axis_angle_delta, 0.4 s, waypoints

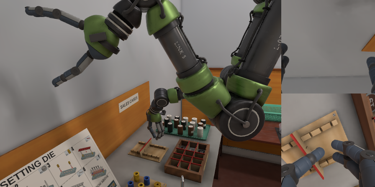R 553 -96 95, -10 4 -99, -92 37 11, 11, tips 0 -15 145, 12 14 147, -12 14 146. L 559 469 600, 88 46 -13, -11 -6 -99, 126, tips 0 75 145, 12 -74 147, -12 -74 147. Base. Camera 201 748 604, 44 -86 -28, -90 -44 -6

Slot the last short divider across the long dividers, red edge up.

right position: 5.4 -0.2 -1.6; rotation: -0.02 -0.06 1.00 20.5; gripper: 1.1; thumb: 0.0 0.0 0.0; index: 0.0 0.0 0.0; middle: 0.0 0.0 0.0
left position: 0.0 0.0 0.0
base: 0.0 0.0 0.0
